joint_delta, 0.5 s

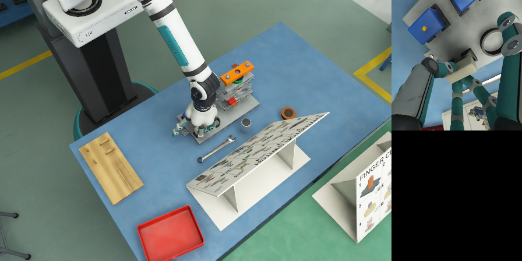R joints -6 49 91 -3 43 14, 633 55 56, -4 -4 -100, 99 -10 -3, 14, tips 0 -15 146, 89 -29 145, 6 13 146, -8 13 145, -89 -29 145. Torso joints 723. Base. Camera 1035 -326 1025, -36 33 -87, 67 74 0

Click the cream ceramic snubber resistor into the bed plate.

R491519486473505530487t500525483i501500500m488479485r511482487l499500500 B500500500
